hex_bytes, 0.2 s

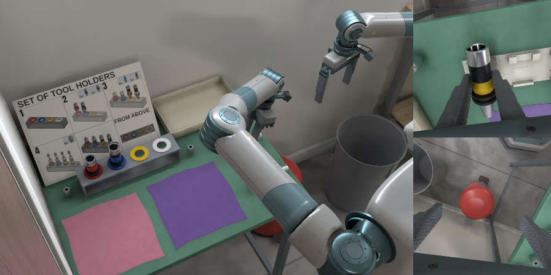R 430 1158 1179, 0 100 0, -77 0 -64, 128. L 152 1314 1087, -21 97 -10, 44 0 -90, 34. Base. Camera 1366, 1 77 64, 100 -1 0

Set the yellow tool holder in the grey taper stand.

8077FF7FC8008008000006AC7EF75589C915700D07800800800
